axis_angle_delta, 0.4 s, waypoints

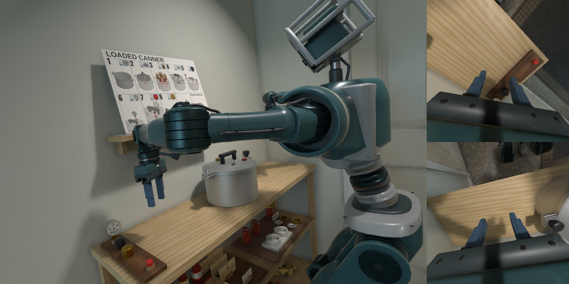R 396 -271 234, -1 0 -100, 0 100 0, 50. L 452 437 151, -2 0 -100, -45 89 1, 50. Base. Camera -151 789 397, 68 -73 -13, -74 -67 -12

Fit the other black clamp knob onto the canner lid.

right position: 0.0 0.0 0.0
left position: 7.4 10.2 -8.7; rotation: 0.10 -0.10 0.99 2.3
base: 0.0 0.0 0.0
